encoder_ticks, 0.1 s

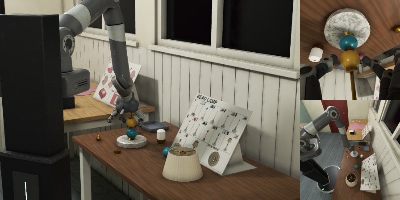R joints 5 58 -4 116 -18 -33 -58, 633 -38 122, 53 10 -84, 0 99 12, 63, tips 0 -44 175, 30 111 168, 0 42 178, -30 111 168. Torso joints 904. Base. Camera -1378 -1000 749, 90 38 -23, 39 -92 0
2103,2709,2002,3366,1841,1674,1386,63,0,-44,175,30,111,168,0,42,178,-30,111,168,904,0,0,2048

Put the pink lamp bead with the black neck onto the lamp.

2103,2708,2001,3372,1844,1669,1385,65,0,-45,175,30,124,158,0,43,178,-30,122,159,904,0,0,2048
